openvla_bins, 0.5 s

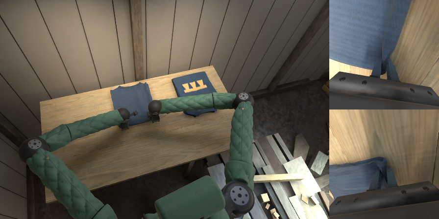R -79 58 1621, -11 34 93, 28 91 -30, 15. L -269 103 1581, -12 33 93, 28 91 -29, 15. Base. Camera 1430, 5 -52 -85

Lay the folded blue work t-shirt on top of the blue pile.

128 129 127 128 128 128 17 128 129 127 128 128 128 12 128 128 128
